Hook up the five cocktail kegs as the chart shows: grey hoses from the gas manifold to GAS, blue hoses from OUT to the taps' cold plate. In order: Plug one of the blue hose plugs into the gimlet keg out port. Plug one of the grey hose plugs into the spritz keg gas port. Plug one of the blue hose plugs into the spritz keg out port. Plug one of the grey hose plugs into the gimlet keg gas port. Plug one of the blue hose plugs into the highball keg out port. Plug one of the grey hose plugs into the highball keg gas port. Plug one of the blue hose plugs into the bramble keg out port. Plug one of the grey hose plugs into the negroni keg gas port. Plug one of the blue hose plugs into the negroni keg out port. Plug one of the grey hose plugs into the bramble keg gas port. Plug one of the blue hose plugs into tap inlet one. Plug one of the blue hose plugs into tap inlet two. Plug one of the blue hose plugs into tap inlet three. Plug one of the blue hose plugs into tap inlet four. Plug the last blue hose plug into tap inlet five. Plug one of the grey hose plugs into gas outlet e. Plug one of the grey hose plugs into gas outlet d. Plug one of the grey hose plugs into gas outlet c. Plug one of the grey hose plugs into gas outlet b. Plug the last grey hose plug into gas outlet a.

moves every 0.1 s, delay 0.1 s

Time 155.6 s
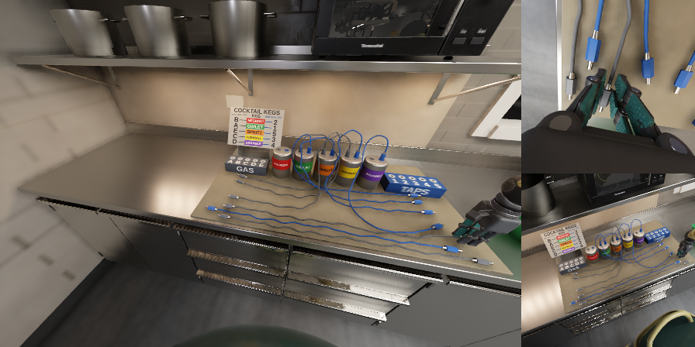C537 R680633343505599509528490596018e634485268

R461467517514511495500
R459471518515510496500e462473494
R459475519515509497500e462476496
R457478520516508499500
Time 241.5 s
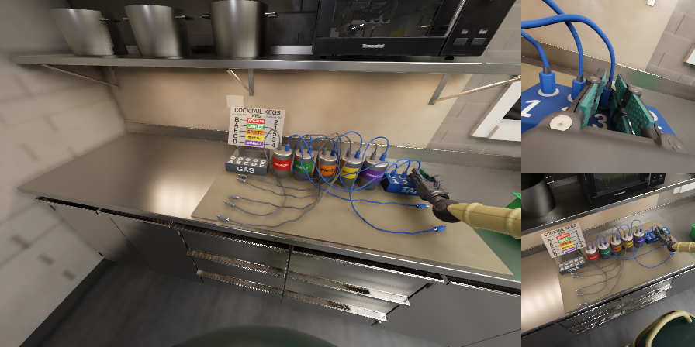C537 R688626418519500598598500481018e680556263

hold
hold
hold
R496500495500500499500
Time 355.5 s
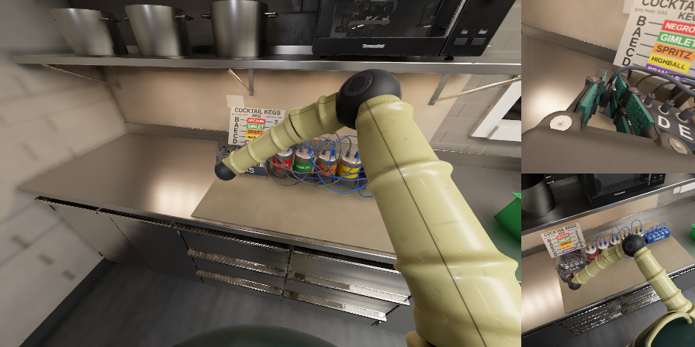C537 R456611441485519597599512513018e551526344

R499502520511515494500
R501504523510516494500e467529508
R504506528508516495500e477538511
R506509531507514495500e479540510
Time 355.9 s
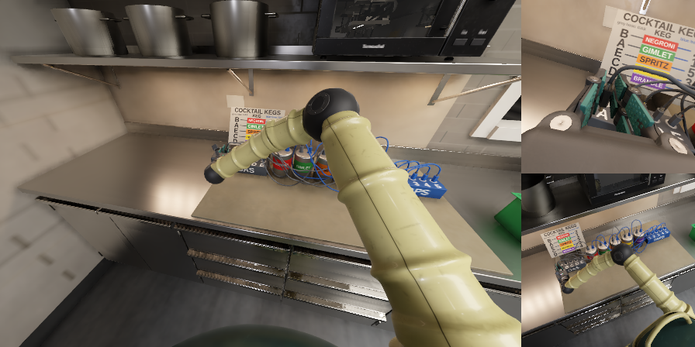C537 R456612451508505600600504492018e537538347

R507512530505510496500e489543511
R506513526503507498500e498540510
R506512520501504499500
R504509513
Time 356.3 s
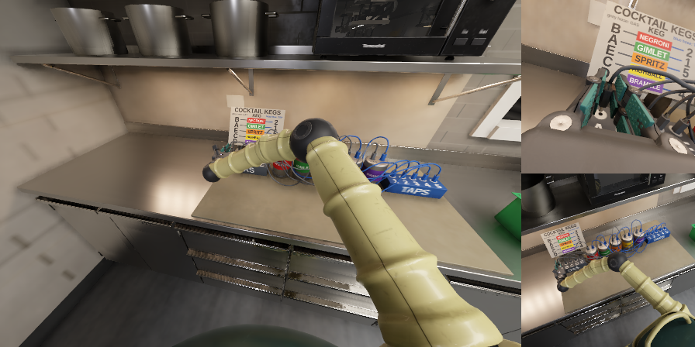C537 R459617462520500598598501480018e534554351

R501504506
hold
hold
R501501500
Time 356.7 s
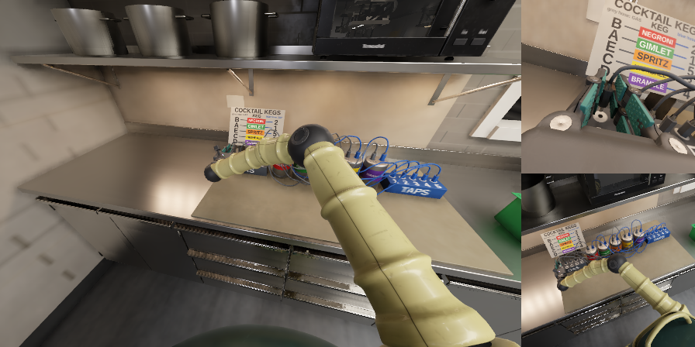C537 R459618464519500598598500481018e533555351

R501500500
R501501500
R502503500
R502505500
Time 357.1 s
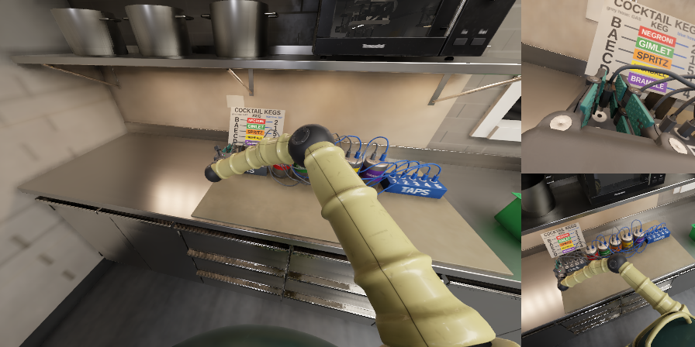C537 R459618464519500598598500481018e534556351

R501505500
R500505500
R499504500
R500503500
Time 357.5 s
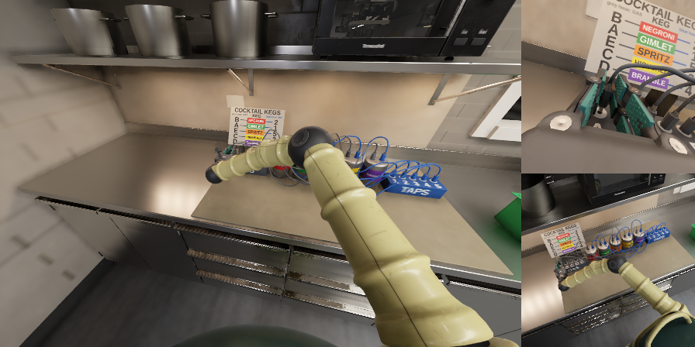C537 R460621464519500598598500481018e534557352

R500503500
R500504500
R500506500
R500508499
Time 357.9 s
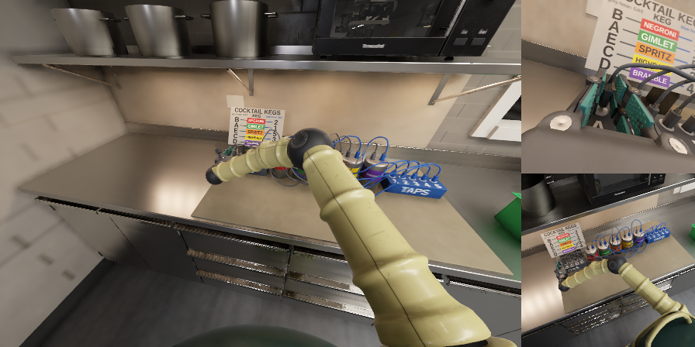C537 R460622465519499598598500481018e533559352

R499511499
R499513499
R499513499
R500513499
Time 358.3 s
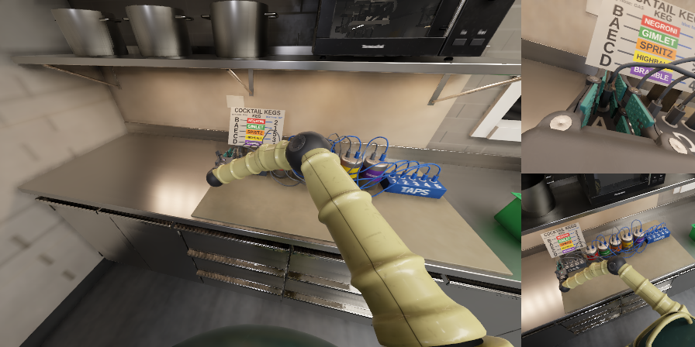C537 R460625465519498598598501481018e532561353

hold
R500509499
hold
R500509500
R501507500
R501503500
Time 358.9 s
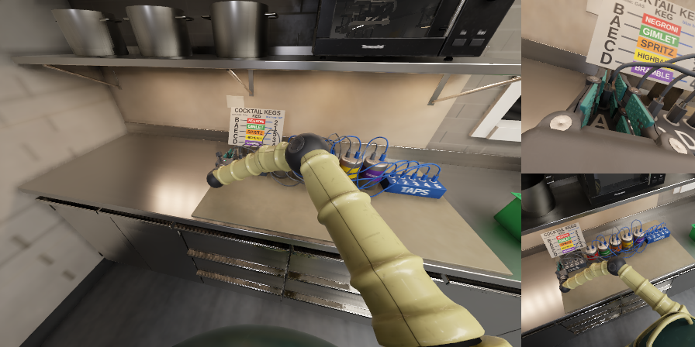C537 R460626465519498598598501481018e532562353

R501500500
R501498500
R501497500
hold
